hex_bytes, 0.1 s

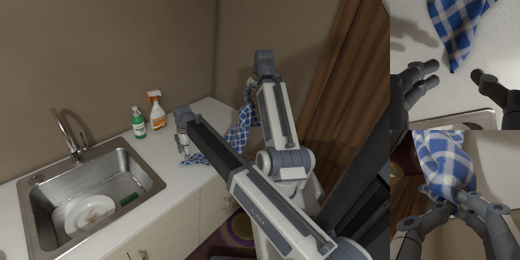R 279 492 887, -2 98 20, -66 -16 73, 0, tips 0 -6 145, 12 6 148, -12 3 146. L -59 692 731, 0 100 1, 39 1 -92, 40, tips 0 29 145, 12 -28 146, -12 -28 146. Camera 1675, 0 60 80, 100 1 0

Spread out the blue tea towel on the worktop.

800800800800800800FFF8008008008008008008008008008098078847FD800820AD8800800800800800800800800800
